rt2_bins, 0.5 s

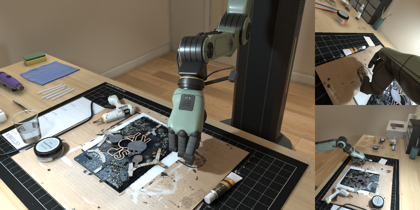R 736 196 22, 1 0 -100, 91 41 1, 19, tips 22 30 128, 23 83 130, 8 53 90, -13 48 80. Camera 1190 528 506, -62 -60 -51, -67 74 -6

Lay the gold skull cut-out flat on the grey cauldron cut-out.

0 132 131 120 128 128 128 212 128 128 128 128 128 128 128 128 128 128 128 128
